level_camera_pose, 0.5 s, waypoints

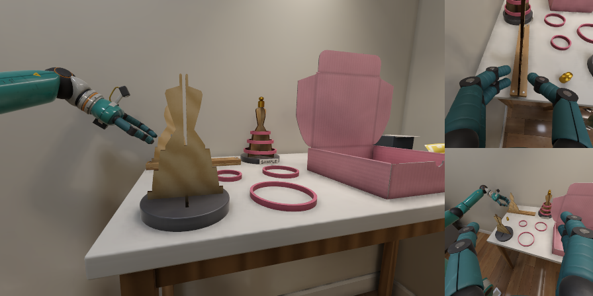R 220 -238 124, -55 29 78, 83 6 56, 126, tips 0 -75 146, 12 74 147, -12 74 147. L -209 44 518, 77 58 25, 29 4 -96, 26, tips 0 22 146, 12 -21 147, -12 -21 146. Base. Head 8 8. Camera 133, 0 14 99, 100 0 0
R555441281445529578583506556126t500500500i500500500m500500500 L448511380577558525529504404026t500500500i500500500m500500500 B500500500 E500500

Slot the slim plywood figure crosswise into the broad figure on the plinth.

L455516382577558527531503405026
